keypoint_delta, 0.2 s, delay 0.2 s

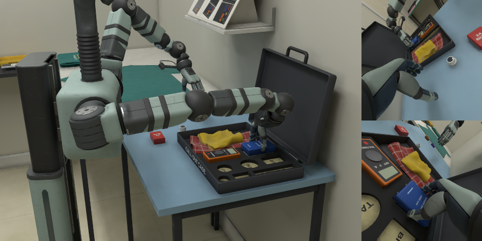R 247 629 1349, -7 100 -2, -34 0 94, 59, tips 12 6 105, 17 78 107, 3 77 105, -11 76 102. L 26 560 1670, 0 100 -1, -61 1 79, 66, tips 13 0 105, 17 -79 105, 3 -79 105, -11 -79 102. Base. Camera 1484, -1 37 93, 100 2 0

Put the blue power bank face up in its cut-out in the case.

R500505500495501514505501486t499526496i500492501m501488499r501494500 L500500500502500496497500503t500500500i500500500m500500501r500500500 B500500500
